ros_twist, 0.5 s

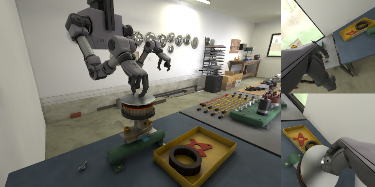R 612 -265 300, 0 -2 -100, 100 0 0, 24, tips 14 24 124, 22 63 125, 5 63 125, -12 43 55, -28 40 51. L 410 270 327, 0 0 -100, -100 0 0, 40, tips 15 -9 117, 24 -84 118, 5 -44 74, -11 -40 66, -27 -38 59. Base. Camera 972 -667 466, -63 72 -30, 76 65 -1

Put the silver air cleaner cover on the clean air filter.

right_twist: {linear: {x: 0.001, y: 0.001, z: -0.011}, angular: {x: 0.00, y: 0.00, z: 0.00}}
right_gripper: {position: 0.009}
right_thumb: {thumb_x: 0.000, thumb_y: 0.000, thumb_z: 0.000}
right_index: {index_x: 0.000, index_y: 0.000, index_z: 0.000}
right_middle: {middle_x: 0.000, middle_y: 0.000, middle_z: 0.000}
right_ring: {ring_x: 0.000, ring_y: 0.000, ring_z: 0.000}
right_little: {little_x: 0.000, little_y: 0.000, little_z: 0.000}
left_twist: {linear: {x: 0.000, y: 0.000, z: 0.000}, angular: {x: 0.00, y: 0.00, z: 0.00}}
left_gripper: {position: 0.040}
left_thumb: {thumb_x: 0.000, thumb_y: 0.000, thumb_z: 0.000}
left_index: {index_x: 0.000, index_y: 0.000, index_z: 0.000}
left_middle: {middle_x: 0.000, middle_y: 0.000, middle_z: 0.000}
left_ring: {ring_x: 0.000, ring_y: 0.000, ring_z: 0.000}
left_little: {little_x: 0.000, little_y: 0.000, little_z: 0.000}
cmd_vel: {linear: {x: 0.000, y: 0.000}, angular: {z: 0.000}}
